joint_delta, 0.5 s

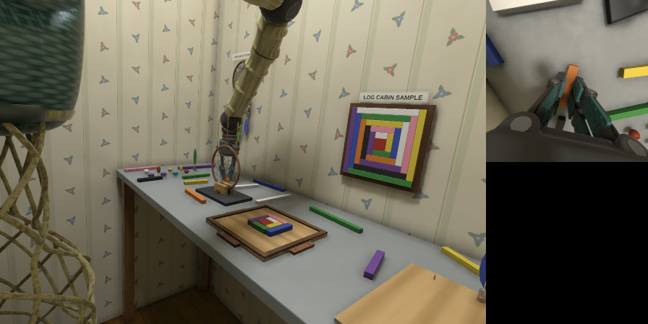R joints 96 8 40 79 -69 -44 19, 797 12 27, 1 1 -100, -65 76 0, 15. Torso joints 778. Camera -91 -620 289, 83 52 -18, 54 -84 8

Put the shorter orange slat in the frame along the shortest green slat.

R546551481583474513520485 T499
